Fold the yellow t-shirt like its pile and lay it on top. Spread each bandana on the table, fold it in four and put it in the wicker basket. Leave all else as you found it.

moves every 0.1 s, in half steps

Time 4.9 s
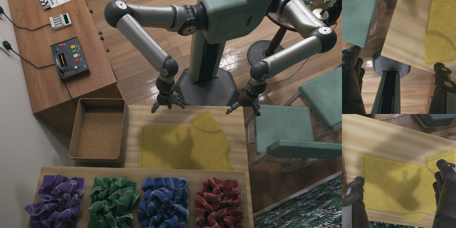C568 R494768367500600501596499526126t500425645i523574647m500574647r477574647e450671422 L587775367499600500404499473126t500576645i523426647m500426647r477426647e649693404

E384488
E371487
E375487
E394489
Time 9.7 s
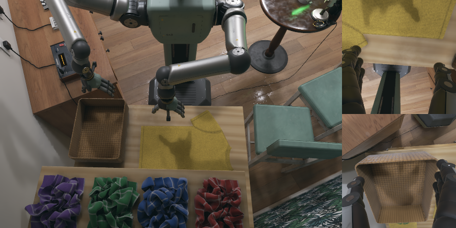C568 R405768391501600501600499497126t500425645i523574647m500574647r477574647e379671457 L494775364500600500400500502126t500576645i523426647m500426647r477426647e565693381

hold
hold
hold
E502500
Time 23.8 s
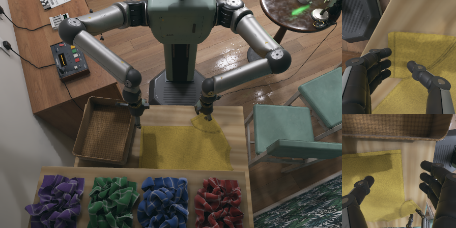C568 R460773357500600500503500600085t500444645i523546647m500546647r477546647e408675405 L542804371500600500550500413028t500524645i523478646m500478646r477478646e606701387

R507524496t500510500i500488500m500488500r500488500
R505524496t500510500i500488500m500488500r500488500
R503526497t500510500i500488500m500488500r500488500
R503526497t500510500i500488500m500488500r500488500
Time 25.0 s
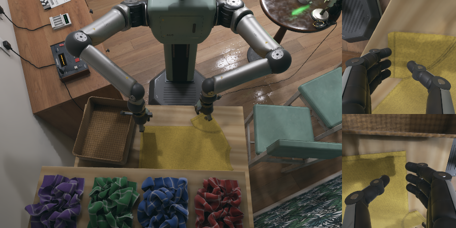C568 R462791354500600500503500600029t500474644i523520646m500520646r477520646e411685398 L542804371500600500550500413028t500524645i523478646m500478646r477478646e606701387

R499526498t500508499i500497500m500497500r500497500e501530487
R501526498t500500501i500502501m500502501r500502501e501524489
R502526499t500501500i500501500m500501500r500501500
R500526500i500503501m500503501r500503501
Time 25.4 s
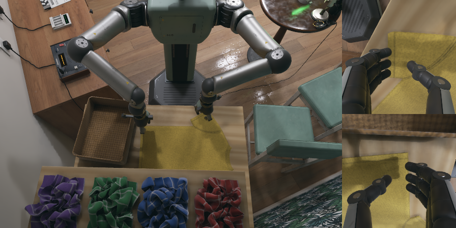C568 R462798353500600500503500600026t500477644i523520646m500520646r477520646e411690396 L542804371500600500550500413028t500524645i523478646m500478646r477478646e606701386

R500524500i500502500m500502500r500502500
R501520502i500501500m500501500r500501500
R501516502
R500510500
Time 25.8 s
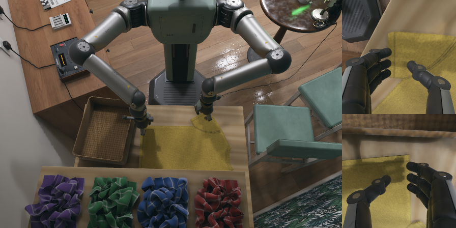C568 R462803353500600500503500600028t500476644i523522647m500522647r477522647e412693395 L542804371500600500550500413028t500524645i523478646m500478646r477478646e606701386

R500508500
R501504502
hold
hold
R498498501
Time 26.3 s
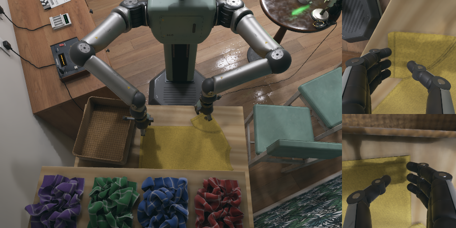C568 R462804353500600500503500600028t500476644i523522647m500522647r477522647e412694394 L542804371500600500550500413028t500524645i523478646m500478646r477478646e606701386

R496498499
R493498496
R490498493
R488498493
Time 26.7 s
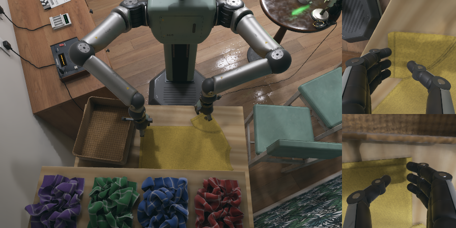C568 R461804352500600500503500600028t500476644i523522647m500522647r477522647e411694395 L542804371500600500550500413028t500524645i523478646m500478646r477478646e606701386

R488498493
R486498494
R486498494e496512499
R486498494e492516500
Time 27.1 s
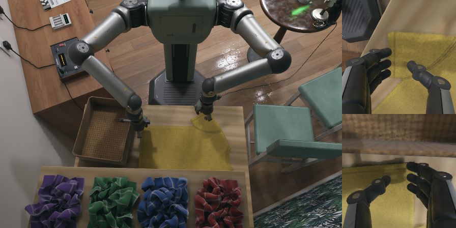C568 R458804350500600500503500600028t500476644i523522647m500522647r477522647e410695395 L542804371500600500550500413028t500524645i523478646m500478646r477478646e606701386

R484498496e494516500
R485498498
R485500500
R485498500
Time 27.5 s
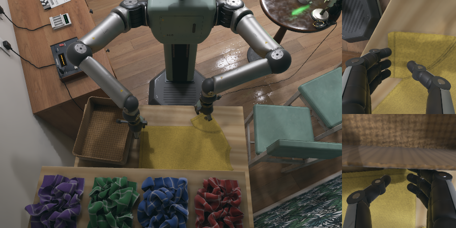C568 R454804349500600500503500600028t500476644i523522647m500522647r477522647e407697396 L542804371500600500550500413028t500524645i523478646m500478646r477478646e606701386

R484498501
R484498501
R484498501
R484498501
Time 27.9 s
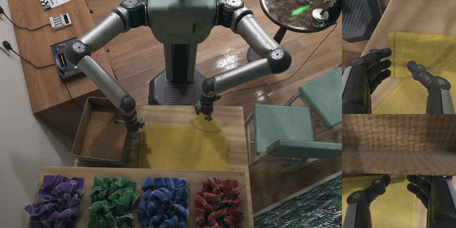C568 R451804348500600500503500600028t500476644i523522647m500522647r477522647e405697398 L542804371500600500550500413028t500524645i523478646m500478646r477478646e606701387

R484498501500498500500
R482498501
R482498501
R484498503
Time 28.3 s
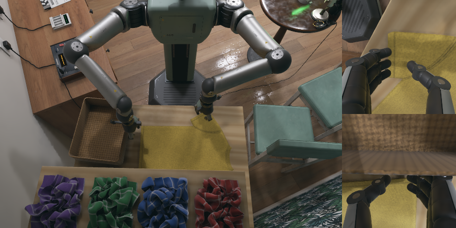C568 R447804348500600500502500600028t500476644i523522647m500522647r477522647e403697399 L542804371500600500550500413028t500524645i523478646m500478646r477478646e606701386

R488498501
R490498501
R492498502
hold
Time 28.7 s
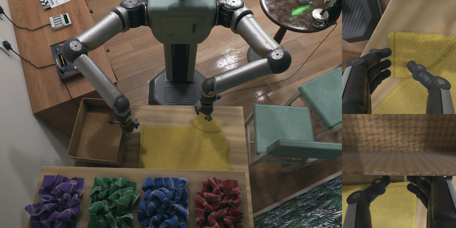C568 R444804348500600500502500600028t500476644i523522647m500522647r477522647e402697400 L542804371500600500550500413028t500524645i523478646m500478646r477478646e606701386

hold
hold
R505498503
R512498505
R521500507502500499500 L502500501
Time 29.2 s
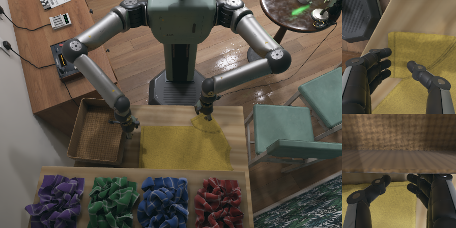C568 R445804348500600500502500600028t500476644i523522647m500522647r477522647e402697400 L542804371500600500550500413028t500524645i523478646m500478646r477478646e606701386

R527500507 L502500501501498502500
R531500508 L502500499
R532500510 L502500499502498501500
R530500510502500499500 L502502501
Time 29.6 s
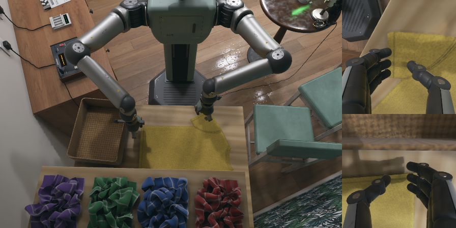C568 R452804350500600501502499600028t500476644i523522647m500522647r477522647e405697397 L542804370499600501551501414028t500524645i523478646m500478646r477478646e607701387

R529500508 L502504501500496500500
R527502507502500499500 L502504501500496500500
R523502508 L502502499502498501500
R521502507502500501500 L502504499502498501500
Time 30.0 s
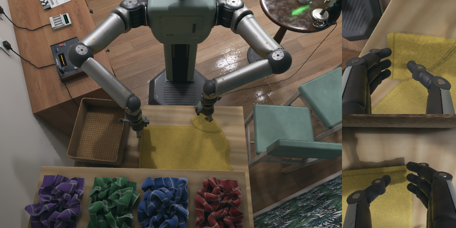C568 R457805351500600502503498600028t500476644i523522647m500522647r477522647e409698395 L542805370499600502552502415028t500524645i523478646m500478646r477478646e607702387

R516504506 L501504502
R514504504 L501504502501498502500
R510504505 L501504502
R508504506 L501506502
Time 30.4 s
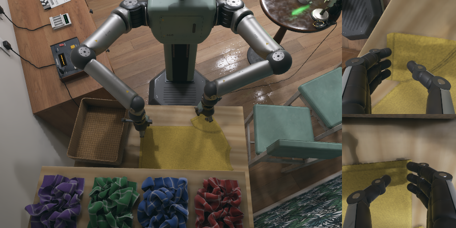C568 R460806352500600504502496600028t500476644i523522647m500522647r477522647e411699394 L543806370498600503554504416028t500524645i523478646m500478646r477478646e608703387

R507506504 L501508502
R507508502 L499508502
R507510502 L499510502
R505512503e510504493 L501510502e493502498
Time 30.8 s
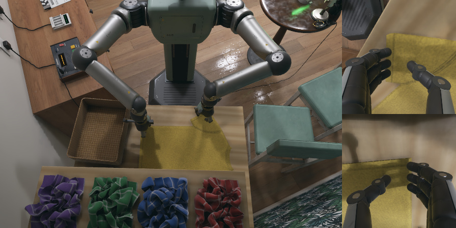C568 R462808352500600504502496600028t500476644i523522647m500522647r477522647e412700393 L542808370498600503554504416028t500524645i523478646m500478646r477478646e607705386

R503512503 L501510502
R503512503 L500510500
R501512504 L501510502
R501508502 L501506502
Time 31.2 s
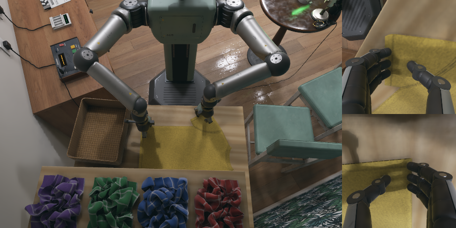C568 R463811353500600504502496600028t500476644i523522647m500522647r477522647e413701392 L543811370498600503554504416028t500524645i523478646m500478646r477478646e607705386

R500504500 L501504502
hold
hold
hold
R501500502 L501502502
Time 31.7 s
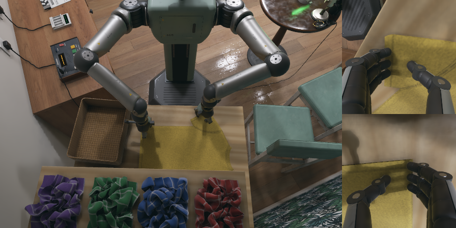C568 R463812353500600503502497600028t500476644i523522647m500522647r477522647e413702392 L543812370498600503554504416028t500524645i523478646m500478646r477478646e607706386

R501502502 L501506502
R501504502
L501508502
hold
R501500502 Lt500501501
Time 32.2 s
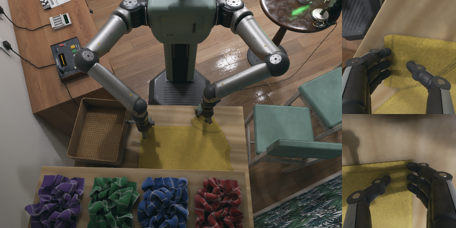C568 R463813353500600503502497600028t500476644i523522647m500522647r477522647e413702392 L543812370498600502554503416027t500523644i523478646m500478646r477478646e607706386

hold
hold
R501500502 L499506504
R501502502 Lt500502501
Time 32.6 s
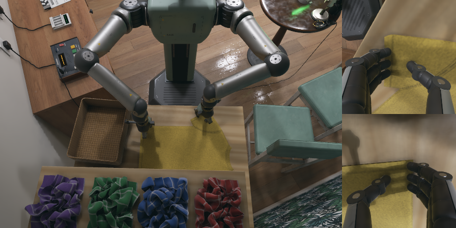C568 R463813353500600503502497600028t500476644i523522647m500522647r477522647e413702392 L543812370498600502554503416027t500523645i523478646m500478646r477478646e606706386

R501504502 L501504504
R501504502t500500501 Lt500502501
R501504502502500499500
L501504502
L501504502
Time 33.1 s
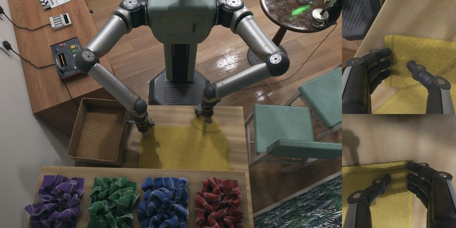C568 R463814352500600504503496600027t500477645i523522647m500522647r477522647e413703391 L543812370498600502554503416028t500523645i523478646m500478646r477478646e607706386

hold
Rt500501501i500498500m500498500r500498500 Lt500499501i500502500m500502500r500501500
R501504502t500504500i500495500m500495500r500495500 Lt500496500i500505500m500505500r500505500
L502504499t500495500
R500504500t500505500i500495500m500495500r500495500 Lt500495500i500505500m500505500r500505500
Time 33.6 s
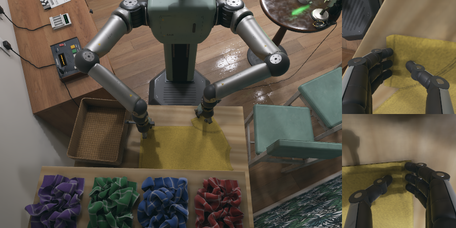C568 R463814352500600503503497600022t500479645i523519647m500519647r477519647e414703391 L543812370498600502554503416023t500522645i523481647m500481647r477481647e607706386

Ri500495500m500495500r500495500 L502504501t500495500i500505500m500505500r500505500
R501504502t500504500i500495500m500495500r500495500 Lt500496500i500505500m500505500r500505500
R500504500t500504500i500495500m500495500r500495500 L502504501t500496500i500505500m500505500r500505500
Rt500504500i500495500m500495500r500495500 Lt500496500i500505500m500505500r500505500
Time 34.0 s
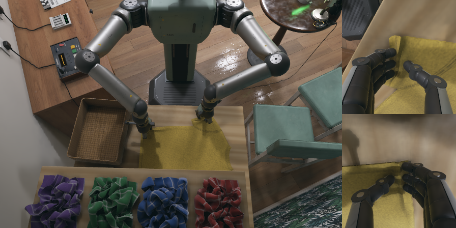C568 R463814351500600504502496600011t500484644i523513647m500513647r477513647e414703391 L543812369498600503554503416012t500517645i523487647m500487647r477487647e607706386

R498504501t500504501i500495500m500495500r500495500 L502504499t500496500i500505500m500505500r500505500
R498504501t500504501i500495500m500495500r500495500 Lt500496500i500505500m500505500r500505500
R498504501t500504500i500495500m500495500r500495500 L502504501t500496500i500505500m500505500r500505500
R498504501t500505500i500495500m500494500r500495500 L502504501t500496500i500505500m500505500r500505500
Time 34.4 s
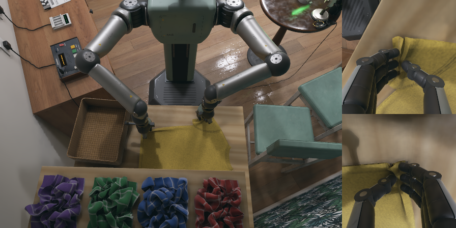C568 R463814351500600504502496600004t500487645i523508647m500509647r477508647e414703391 L543812369498600503554503416004t500513645i523492647m500492647r477492647e607706386

R498504501t500505500i500495500m500494500r500495500 L502504499t500496500i500505500m500505500r500505500
R498504501t500505500i500495500m500493499r500494500 L502504499t500496500i500505500m500506500r500506500
Rt500501500i500495500m500493499r500494500 L502504499t500495500i500505500m500506500r500506500
R499506498t500511495i500494497m500491496r500494497 L504504499t500495500m500502499
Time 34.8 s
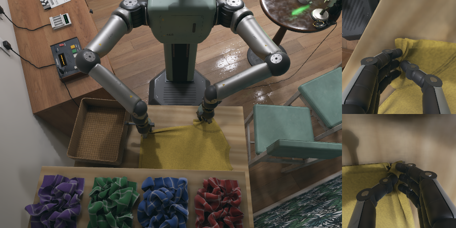C568 R463813351500600504502496600000t500489646i523502647m500507648r477503647e415703391 L543811368498600503553504416000t500511645i523497647m500494648r477497647e607706386

Rt500522488i500489494m500485493r500489494 Lt500493497i500504498m500506497r500504498
Rt500530482i500486492m500480490r500485491 L504506499t500482491i500509495m500513494r500510495
Lt500474484i500514492m500519491r500515492
Ri500493497r500492496 Lt500473483i500513493m500521491r500515492
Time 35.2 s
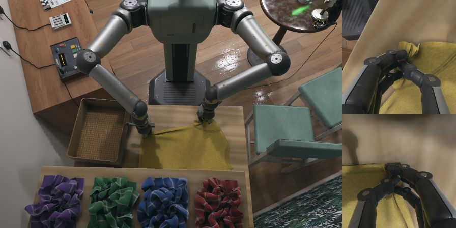C568 R463813350500600504502496600000t500492644i523490640m500509648r477494642e415703391 L544812368498600503554504416000t500505643i523507642m500493648r477505644e607706386

Ri500498499 Lr500511494
Lt500482488i500504499
Lr500503498
hold
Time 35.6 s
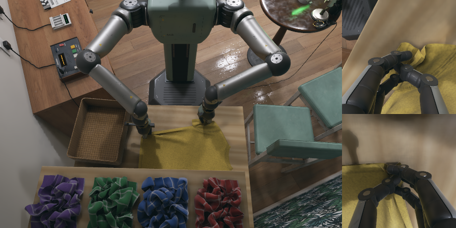C568 R463813350500600504502496600000t500495643i523489640m500511649r477491641e415703391 L544812368498600503554504416000t500499640i523513640m500492649r477513639e607706386

Lt500484490
Rt500523486r500498499 Lm500523489r500501500
Rt500521486 Lt500481489i500501499m500524489
R497506505 Lt500480488
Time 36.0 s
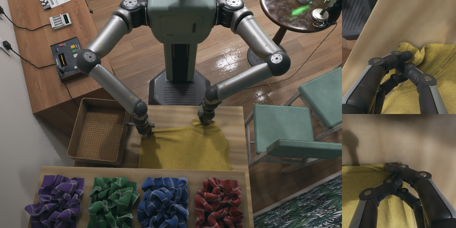C568 R463813350500600504502496600000t500498642i523489640m500512649r477488640e415703391 L544811368498600503554504416000t500500641i523513640m500491649r477513639e607706386

R497502503 L501500502
R499498502 L501494502
R498490501t500520487 L500488500t500480487m500526488
R498484501t500518488m500474488 L499480496
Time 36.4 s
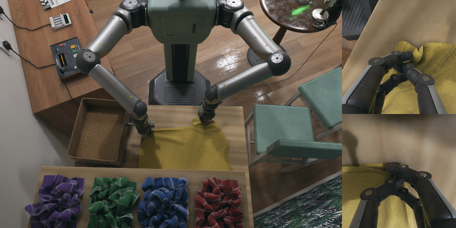C568 R463812350500600504502496600000t500501640i523489640m500513650r477488640e415702391 L544810367498600503554504416000t500498642i523514639m500489650r477513639e608705387

R500482500t500517489i500499500 L501476496
R500482500m500473488 L501476496
R499482498 L501478498
R499482498 L501478496t500509503i500484507m500509496r500484507
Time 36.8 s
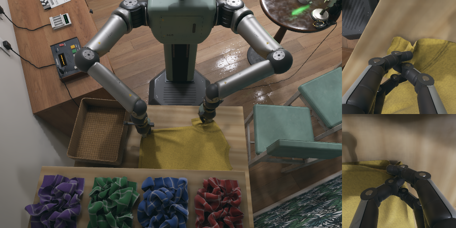C568 R463808349500600504502496600000t500501640i523488640m500513650r477488640e414700391 L544805366498600503554504416000t500497642i523513639m500489650r477513639e608702387

R499484498 L501482496i500482507m500507496r500483507
R500488500t500517489 L499486498m500507496
L500492500t500477485i500507495m500522488r500507495
R501496502m500472488 Lm500521489
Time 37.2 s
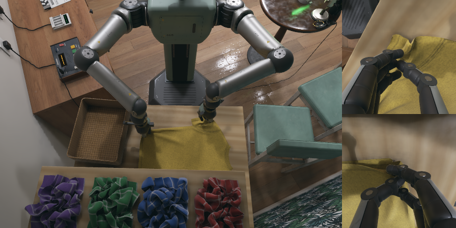C568 R463806349500600504502496600000t500502640i523488640m500513650r477488640e414699392 L544802365498600503554504416000t500501644i523502643m500490649r477503643e608701388

Ri500499500r500499500 Lt500502500i500497502m500505498r500496502
Lr500490505
Rm500471487 Lt500505502i500490505m500509497r500490505
Lt500495497i500499500m500511496r500499500
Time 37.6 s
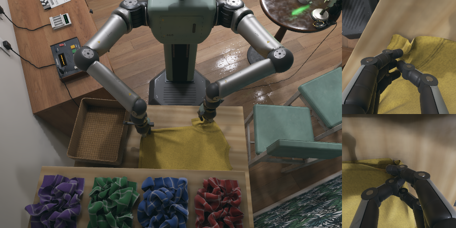C568 R463806349500600504502496600000t500502640i523488640m500514651r477487640e414699392 L544802365498600503554504416000t500504644i523498646m500490649r477498646e608701388

Lt500489495i500505498m500513495r500505498
Lt500487493i500506497m500513494r500506497
Rt500517489
Ri500499500r500499500 Lt500496498i500499501m500510496r500499501
Lt500495497i500499501m500512495r500499501
Rt500517488m500470487 Lt500494497m500513495
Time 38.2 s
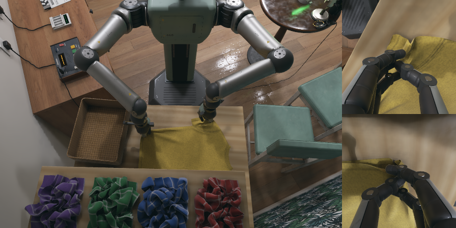C568 R463806349500600504502496600000t500503641i523487640m500514651r477487640e414699392 L544802365498600503554504416000t500501643i523502644m500490649r477502645e608701388

Rt500518488 Lt500496498i500498500m500511495r500499500
hold
Li500499500
Rt500518488 L501498502t500491495i500502499m500514494r500502499
Rt500519487 Lt500489494i500504499m500515494r500503499
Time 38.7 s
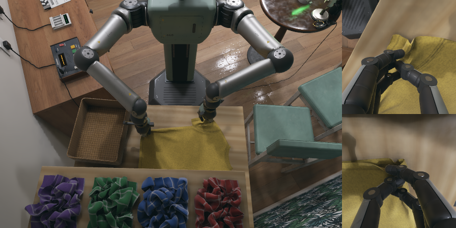C568 R463806349500600504502496600000t500503642i523487640m500515651r477486640e414699392 L544802365498600503554504416000t500501643i523501644m500490649r477502644e608701388

hold
Lt500491495i500501499m500514494r500501499
Lt500497498i500497501m500512495r500497501
Lt500498499m500511496
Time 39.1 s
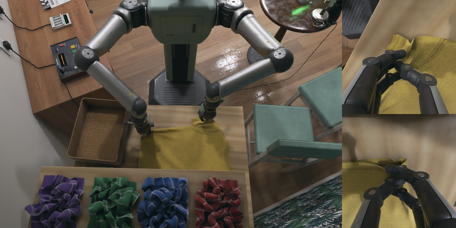C568 R463806349500600504502496600000t500503642i523487640m500515651r477486640e414699392 L544802365498600503554504416000t500501643i523502644m500489649r477502644e608701388

Lt500493496i500499500m500514494r500499500
Lt500489494i500503499m500515494r500503499
Lt500488493m500516493
Lr500503499
Lt500494497i500499501m500513495r500499501
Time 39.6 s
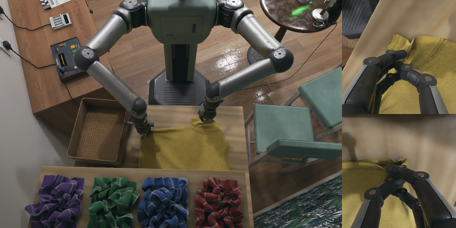C568 R463806349500600504502496600000t500504642i523487640m500515652r477486640e414699392 L544802365498600503554504416000t500500642i523504643m500489649r477504643e608701388

Lt500495498i500497501r500497501
Lt500496498m500512495
Lt500497499i500497501r500497501
Lt500495497i500499500m500513495r500499500
Lt500492496i500501500m500514495r500501500
Lt500492496
Lm500514494r500502499
Lt500498499i500498501m500511496r500498501
Lt500500499i500497501m500510496r500497501
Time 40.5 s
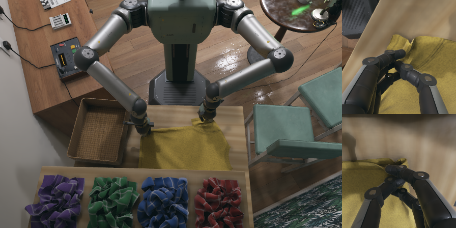C568 R463806349500600504502496600000t500504642i523487640m500516652r477486640e414699392 L544802365498600503554504416000t500500643i523502644m500489649r477502644e608701388

Lt500499500
Lt500495497i500500499m500512495r500500499
Lt500489494i500504498m500514494r500504498
hold
Lt500487492i500505498m500516492r500505498
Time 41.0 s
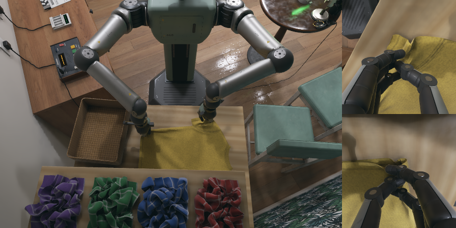C568 R463806349500600504502496600000t500503642i523487640m500516652r477486640e414699392 L544802365498600503554504416000t500500642i523502643m500490649r477503643e608701388

Lt500490494i500502499m500515493r500502499
Lt500492496i500500501m500515494r500500501
Lt500491495i500500501m500516493r500500501
hold
Lt500497499i500497501m500512495r500497501
L500496500t500499500i500496501m500511496r500496501
R500498500 L499492496500504500500
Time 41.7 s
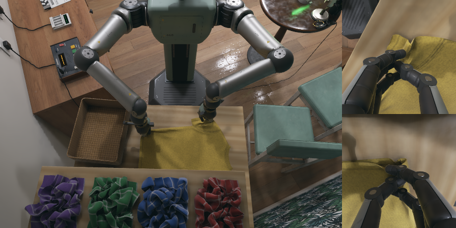C568 R463806349500600504502496600000t500504642i523487640m500516652r477486640e414699392 L544802365498600503554504416000t500500642i523502644m500489649r477502644e608701388

R499496498 L500486492500508500500t500496498i500499500m500512495r500499500
R499494498 L498482486500510500500t500493496i500501499m500513494r500501499
R501492496 L497478482500512500500t500492496i500502499m500514494r500502499e482480497
R500492494t500517488 L497474476500516500500t500490495i500503499m500515494r500503499e482478497
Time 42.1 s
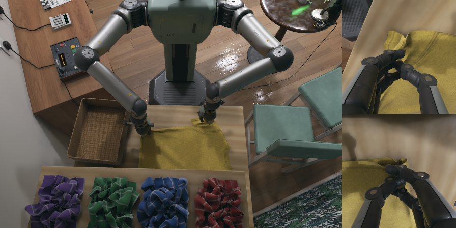C568 R463805348500600504502496600000t500505641i523487640m500516652r477486640e415699392 L544799362498600503547504412000t500500642i523501644m500490649r477502644e607698387

R500492494 L500474471500520500500t500489494i500503499m500516493r500503499
R500492492 L499476467500520500500t500492496i500501500m500514494r500501500
R499492490 L498476463500522500500t500497499i500498501m500512495r500497501
R499494490 L498480463500524500500t500499500i500496502m500511496r500496502
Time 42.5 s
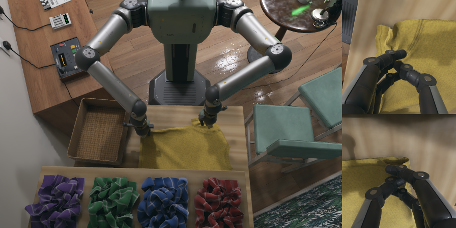C568 R463804346500600504502496600000t500505641i523487640m500516652r477486640e416698391 L543794355499600504535504406000t500499642i523503643m500489649r477504643e603694387

R501494489 L497482461500524500500t500499500
R501494487 L497484459499524498500t500499499
R501494487 L496486457498526499500t500500499i500498501m500510496r500498501
R501494487 L497488455498526501500
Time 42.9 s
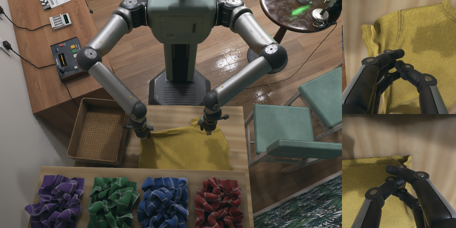C568 R463803342500600504502496600000t500505641i523487640m500516652r477486640e418698390 L543790345500600504514504401000t500501643i523500645m500490649r477500645e597692385

R500494485 L497488455500526500500t500494497i500502499m500512495r500501499
R500496485 L497490455500526500500t500489494i500505497m500515493r500505497
R500498485 L497496455500526500500t500487493i500506497m500516493r500506497
R499498484 L499502454498526501500t500489494i500504498m500515493r500504498
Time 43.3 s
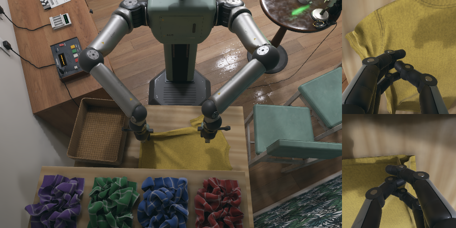C568 R463803339500600504502496600000t500505641i523487640m500516652r477486640e420698389 L542789334500600504494504400000t500500642i523503643m500490649r477503643e589691383

R499500484 L499508454498526501500i500501500
R499504484 L499514452500526500500t500494497i500498501m500514494r500498501
R499506484498500501500 L499518454500526500500m500514494
R499506484 L498522457498526501500t500495498
